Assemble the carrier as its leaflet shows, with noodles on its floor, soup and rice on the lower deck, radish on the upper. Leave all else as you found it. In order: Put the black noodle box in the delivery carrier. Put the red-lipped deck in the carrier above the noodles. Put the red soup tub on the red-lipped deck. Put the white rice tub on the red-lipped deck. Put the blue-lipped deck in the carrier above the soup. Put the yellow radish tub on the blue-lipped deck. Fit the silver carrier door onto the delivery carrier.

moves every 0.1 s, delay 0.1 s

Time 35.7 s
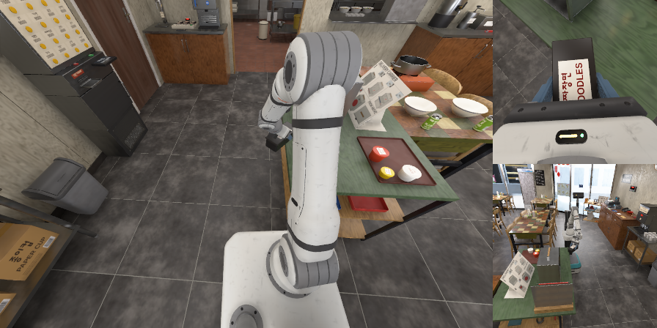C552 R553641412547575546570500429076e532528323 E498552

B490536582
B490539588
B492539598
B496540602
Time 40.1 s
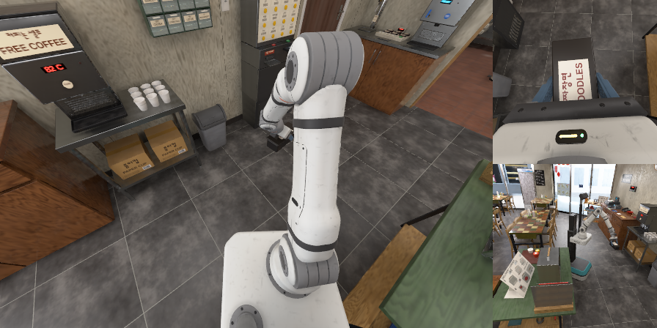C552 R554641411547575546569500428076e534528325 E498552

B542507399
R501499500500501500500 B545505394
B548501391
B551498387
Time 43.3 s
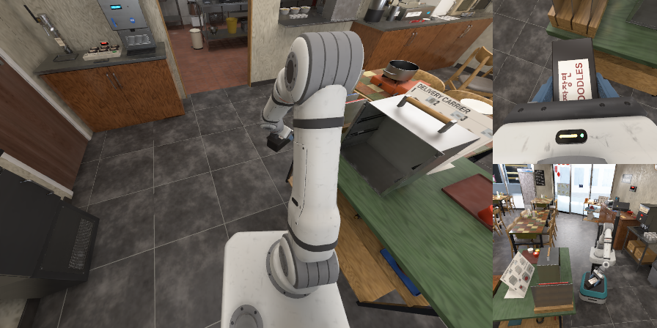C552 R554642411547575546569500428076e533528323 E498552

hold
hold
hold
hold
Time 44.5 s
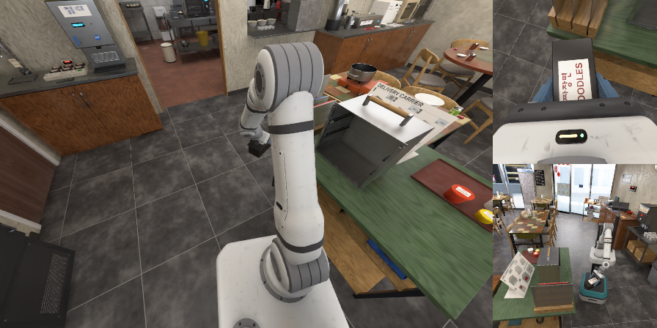C548 R511643417535575555584500446076e511529326 E485548

hold
hold
hold
hold
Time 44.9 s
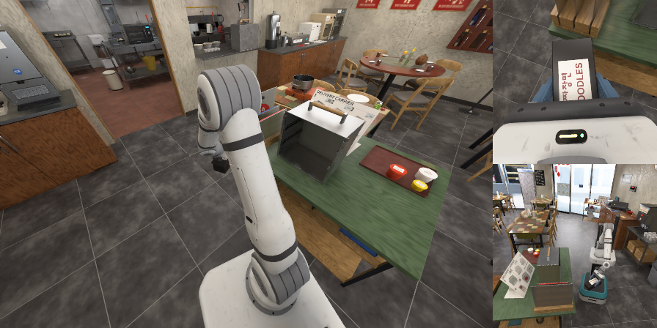C545 R478643415525575561593500462076e495530325 E475545

hold
hold
R521502497500504500500
R542506494500507500500
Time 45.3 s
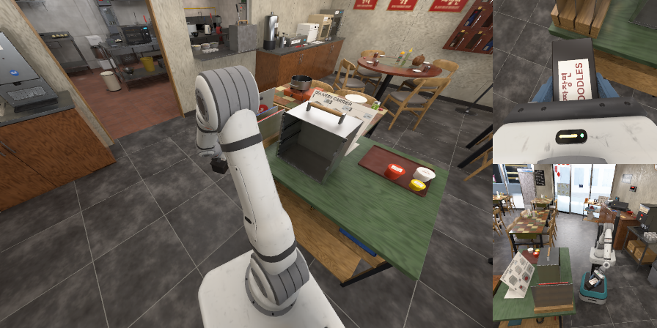C545 R480644415526575561592500461076e496530325 E475545

R555508492500508500500
R554507492500508500500
R553507491500509500500
R554507491500509500500
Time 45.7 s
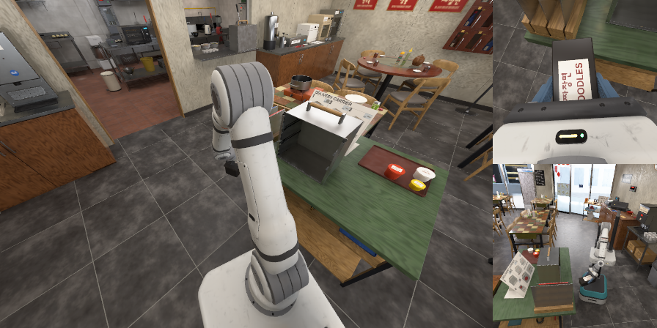C545 R502648412532575557587500451076e503528327 E475545

R553508492500508500500
R553508492500508499500
R553508491500509499500
R553507491500509500500
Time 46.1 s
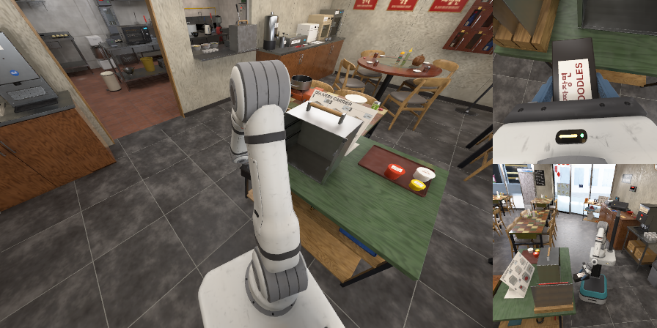C545 R523651408539575553581500441076e511528329 E475545

R552508491500508500500
R553508492500508500500
R552508492500508500500
R551507492500508500500
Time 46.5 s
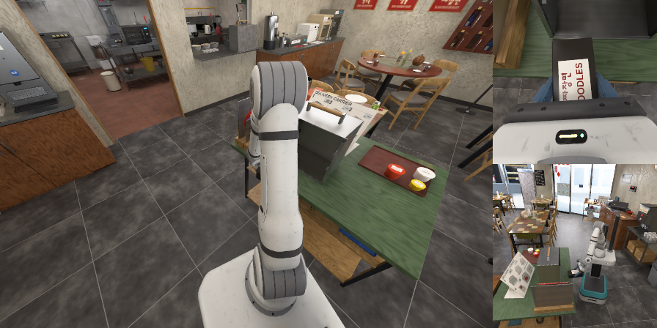C545 R545655405544576549574501432076e520529332 E475545

R546506492500508499500
R538505493500507499500
R524503496
R511500498
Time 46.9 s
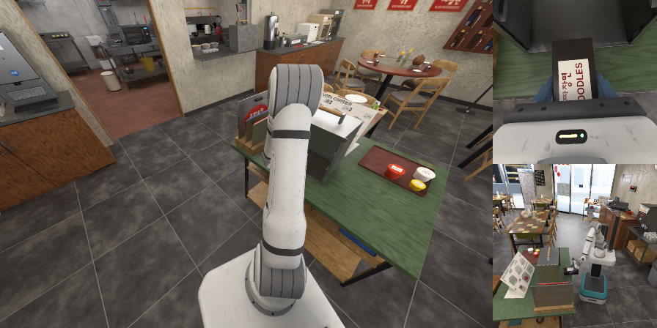C545 R560658403549575544567500426076e528531334 E475545

hold
hold
hold
R513500512
R527501524
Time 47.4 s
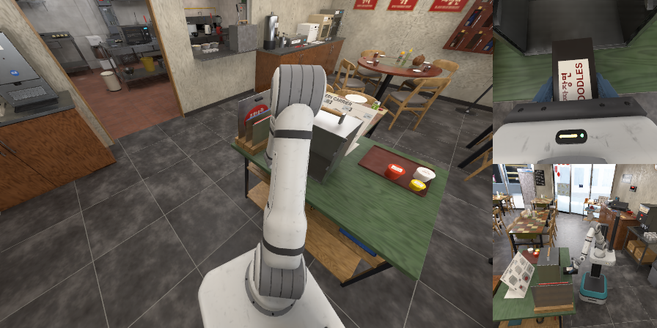C545 R561658403549575544567500426076e529531335 E475545

R535502532500501501500
R534501531
R533500530500500500500
R534501531
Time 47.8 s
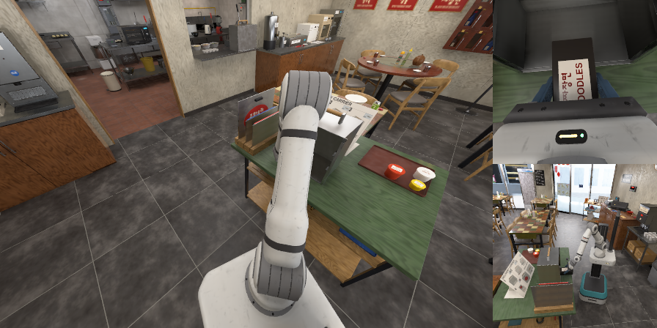C545 R575659415549576544567500426076e537537341 E475545

R534502531
R533501531500500501500
R534501531
R534500531
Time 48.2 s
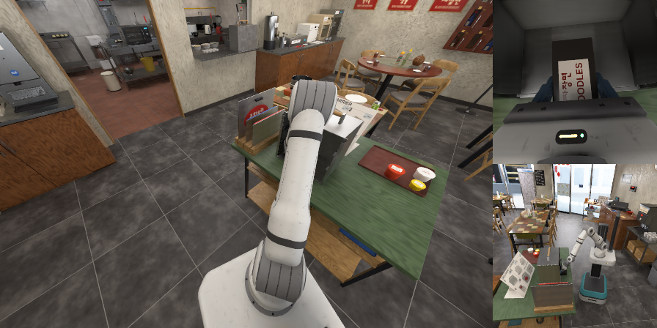C545 R589660427548576543567500426076e544544347 E475545

R533501531
R530501529
R521503520
R511505510
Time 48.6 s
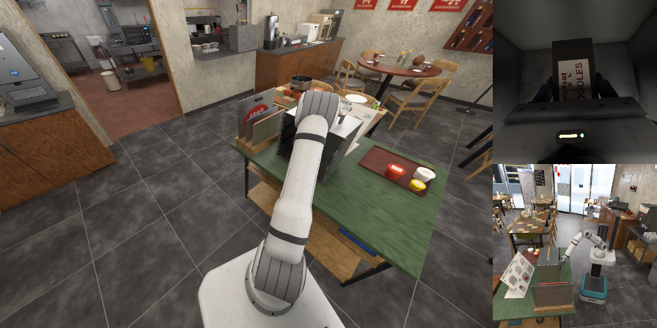C545 R602662439548576543567500426076e550552352 E475545

R502507503
R499507500
R499505499
hold
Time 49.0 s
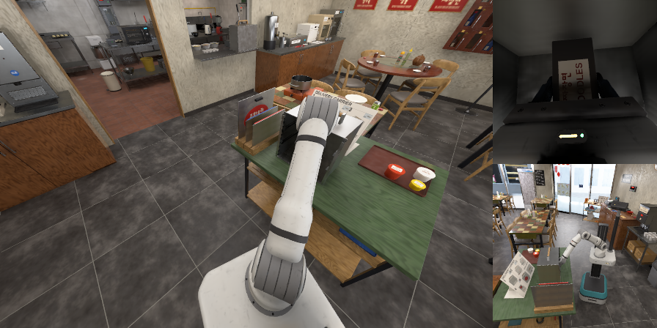C545 R603665440548576544567500426076e551554354 E475545

hold
R500500500499500500515
hold
hold
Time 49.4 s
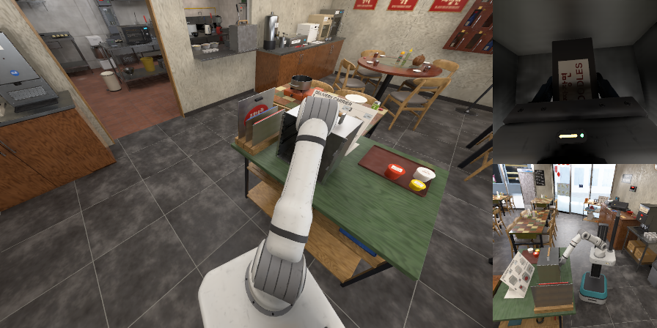C545 R603665441548576543567500426077e551555354 E475545

hold
hold
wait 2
R500499499
hold
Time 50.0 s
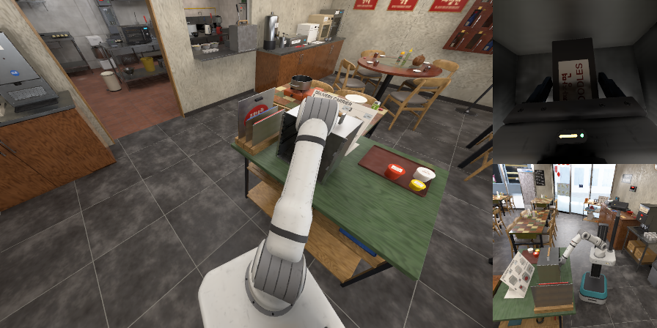C545 R603665441548576543567500426091e551555354 E475545

R500499500
hold
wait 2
R489495489
R477491478
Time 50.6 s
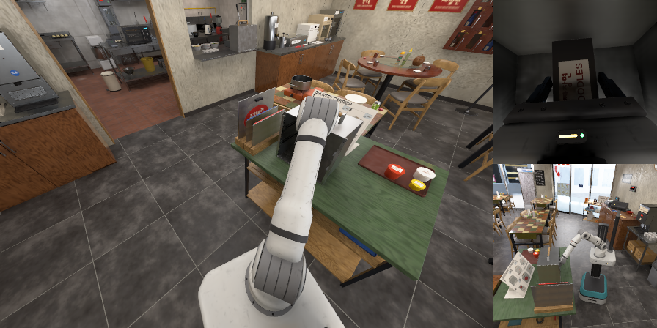C545 R603665440548576543567500426091e551553353 E475545

R465485468
R461483464
R459482461
R458482460
